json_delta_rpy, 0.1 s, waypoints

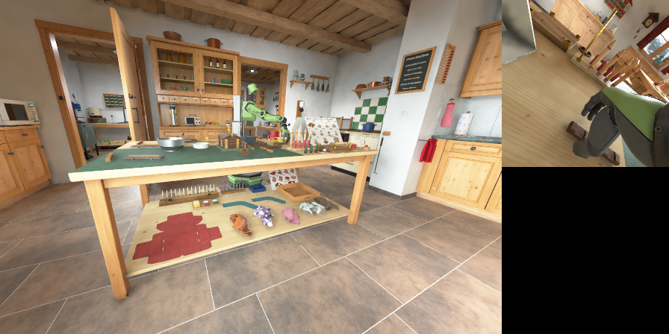R 534 -696 796, -10 -3 -99, 44 -90 -2, 50, tips 15 14 124, 24 79 125, 7 79 125, -10 40 66. Base. Camera 490 -2374 988, -16 95 -27, 98 18 2

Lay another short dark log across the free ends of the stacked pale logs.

{"arm": {"position": {"x": 0.0, "y": 0.0, "z": -4.0}, "rotation": {"roll": -0.4, "pitch": 0.3, "yaw": -0.6}, "grip": 0.46, "thumb": {"thumb_x": 0.0, "thumb_y": 5.0, "thumb_z": 0.0}, "index": {"index_x": 0.0, "index_y": -5.0, "index_z": 0.0}, "middle": {"middle_x": 0.0, "middle_y": -5.0, "middle_z": 0.0}, "ring": {"ring_x": -0.5, "ring_y": 0.6, "ring_z": 0.2}}, "base": {"forward": -0.4, "left": 0.0, "turn_left": -0.1}}
